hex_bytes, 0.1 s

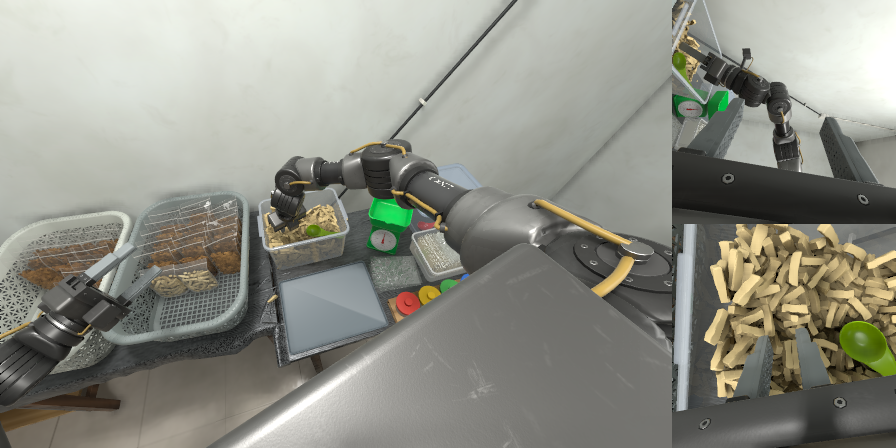R -169 686 525, -20 94 28, 81 0 58, 24. L -375 427 241, 49 0 87, 0 -100 0, 75. Base. Head -30 52. Camera 838, 0 79 62, 100 0 0

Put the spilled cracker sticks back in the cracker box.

8107E87317F87EB83AC8A800800800800800800524800800800800800
